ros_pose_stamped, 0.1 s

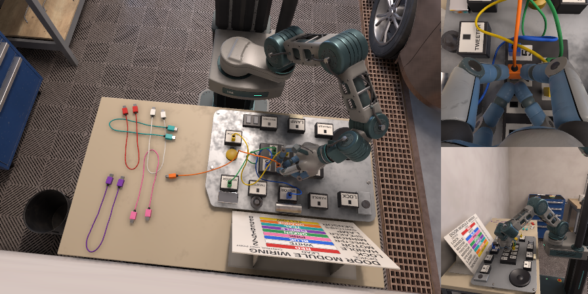R 472 199 72, 2 -59 -81, -72 55 -42, 13, tips 0 -22 156, 23 0 156, 0 10 152, -11 0 151. Base. Camera 830 6 1074, -38 -3 -93, -11 99 1
pose: {position: {x: 0.4719, y: 0.1992, z: 0.0724}, orientation: {x: 0.377, y: -0.872, z: 0.290, w: 0.112}}
gripper: {position: 0.0134}
thumb: {thumb_x: 0.0000, thumb_y: -0.0222, thumb_z: 0.1564}
index: {index_x: 0.0228, index_y: 0.0000, index_z: 0.1562}
middle: {middle_x: 0.0000, middle_y: 0.0102, middle_z: 0.1515}
ring: {ring_x: -0.0108, ring_y: 0.0000, ring_z: 0.1513}
base: {forward: 0.0000, left: 0.0000, turn_left: 0.000}

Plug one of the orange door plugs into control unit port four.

pose: {position: {x: 0.4719, y: 0.1998, z: 0.0710}, orientation: {x: 0.380, y: -0.878, z: 0.271, w: 0.105}}
gripper: {position: 0.0000}
thumb: {thumb_x: 0.0000, thumb_y: -0.0104, thumb_z: 0.1513}
index: {index_x: 0.0056, index_y: 0.0000, index_z: 0.1480}
middle: {middle_x: 0.0000, middle_y: 0.0060, middle_z: 0.1488}
ring: {ring_x: -0.0062, ring_y: 0.0000, ring_z: 0.1488}
